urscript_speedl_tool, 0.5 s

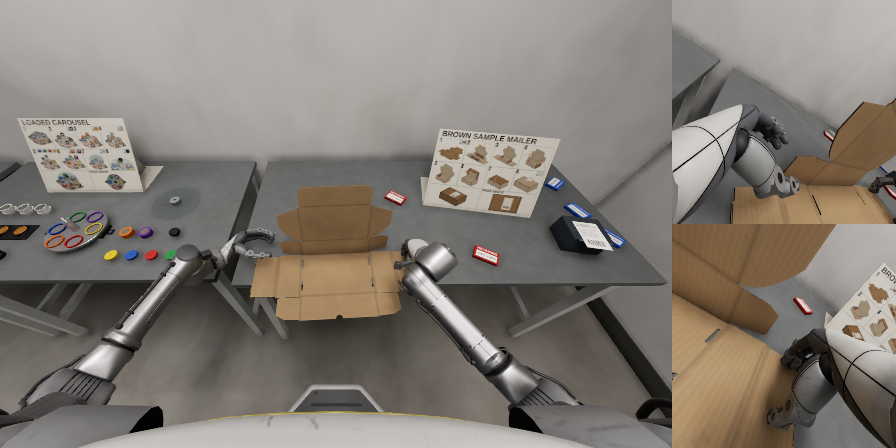R 241 705 417, 1 100 1, 9 -1 100, 71, tips 11 7 134, 24 94 135, 6 94 135, -11 95 131. L -226 662 463, 95 31 5, 5 1 -100, 53, tips 13 -16 134, 25 -85 135, 6 -86 135, -11 -86 131. Base. Head 0 50. Camera 723, 0 77 64, 100 0 0

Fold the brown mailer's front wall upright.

speedl(in_tool([0.001, 0.002, -0.048, 0.01, 0.01, -0.03]), a=5) # right
rq_move(110) # right
set_thumb([-0.002, -0.008, -0.001]) # right
set_index([-0.002, -0.010, 0.000]) # right
set_middle([0.001, -0.001, -0.003]) # right
set_ring([0.000, -0.010, 0.000]) # right
speedl(in_tool([0.013, 0.040, 0.001, -0.13, -0.34, 0.17]), a=5) # left
rq_move(125) # left
set_thumb([0.000, 0.000, 0.000]) # left
set_index([0.000, 0.000, 0.000]) # left
set_middle([0.000, 0.000, 0.000]) # left
set_ring([0.000, 0.000, 0.000]) # left
set_base([0.000, 0.000, 0.000])
set_head([0.00, 0.00])
